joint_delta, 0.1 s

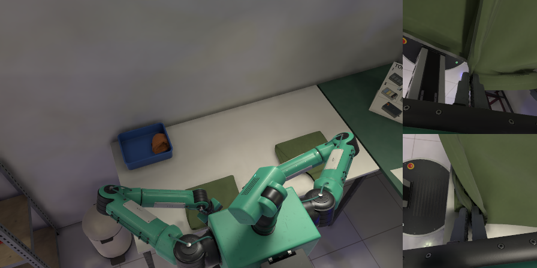R joints 73 52 -112 136 -126 45 -14, 335 -99 29, 1 49 -87, 96 22 14, 7. L joints 82 36 -115 135 -109 52 -56, 295 51 48, -19 -35 -92, 43 -87 24, 4. Torso joints 647. Base. Camera -327 345 1650, 56 -20 -80, -34 -94 -1

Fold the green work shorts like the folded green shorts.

R501500499498500503500497 L493500487499497500474496 B500500500
